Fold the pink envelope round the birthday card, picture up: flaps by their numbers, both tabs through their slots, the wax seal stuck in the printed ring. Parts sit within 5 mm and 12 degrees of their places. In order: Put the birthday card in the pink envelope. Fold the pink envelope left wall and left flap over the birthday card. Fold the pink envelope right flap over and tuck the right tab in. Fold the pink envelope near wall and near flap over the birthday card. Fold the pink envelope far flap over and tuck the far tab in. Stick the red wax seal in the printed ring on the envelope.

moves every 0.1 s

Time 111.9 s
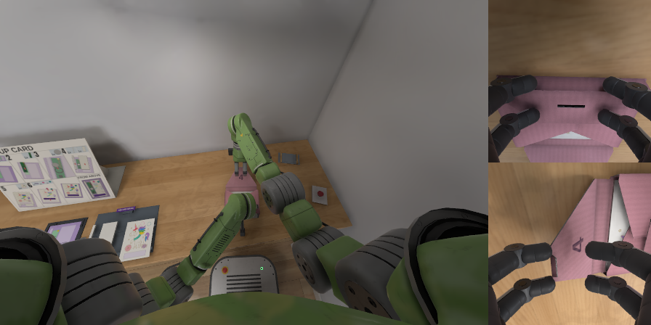C555 R495669355500598480502480402028t518478630i518522631m482522631r482478630e526607298 L497683309500597524400500498061t519538639i518462639m482462639r482538639e447647240 E498555

R501485475498499500500r500502500
R501488474497499500500
R501491476497500499500 Lr500502502
R501491488
R500492503r500499501
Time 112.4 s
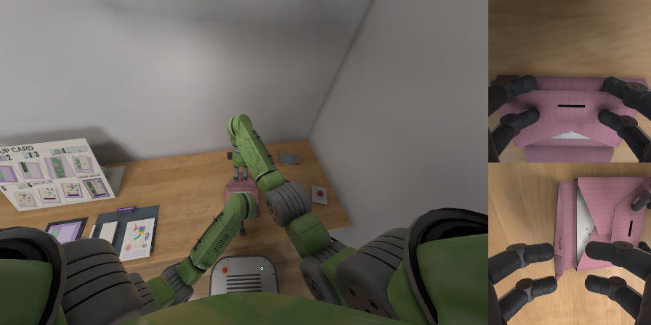C555 R495662346501598478502478402026t518480630i518522631m482522631r482480630e527605290 L496683309500597524400500498061t519538639i518462639m482462639r482538639e447647241 E498555

R499501520t500499501
R499514530 Lr500502501
R499522533r500499500
R499524530t500499500
R500516519
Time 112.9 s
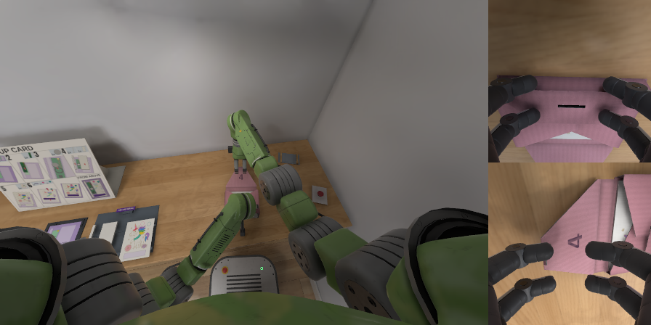C555 R495671360501597476503476403028t518478631i518522631m482522631r482478631e524604303 L497683309500597524400500498061t519538639i518462639m482462639r482538638e447647240 E498555

hold
hold
hold
hold
hold
